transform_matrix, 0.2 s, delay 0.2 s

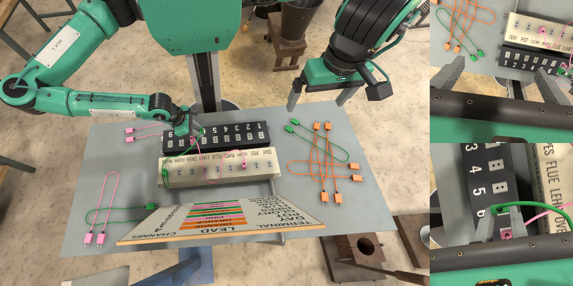R 420 -34 127, 2 50 -87, 100 -3 0, 24. L 545 278 416, 0 0 -100, 0 -100 0, 110. Camera 818 36 818, -44 -2 -90, 9 99 -7
right matrix: 0.027 0.999 0.020 0.420 0.868 -0.034 0.496 -0.034 0.496 0.004 -0.868 0.127; gripper: 0.024
left matrix: 1.000 0.000 -0.002 0.545 0.000 -1.000 -0.001 0.278 -0.002 0.001 -1.000 0.416; gripper: 0.110

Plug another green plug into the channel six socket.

right matrix: 0.021 1.000 0.022 0.420 0.859 -0.030 0.511 -0.034 0.511 0.008 -0.859 0.106; gripper: 0.000
left matrix: 1.000 0.001 -0.001 0.544 0.001 -1.000 -0.001 0.278 -0.001 0.001 -1.000 0.416
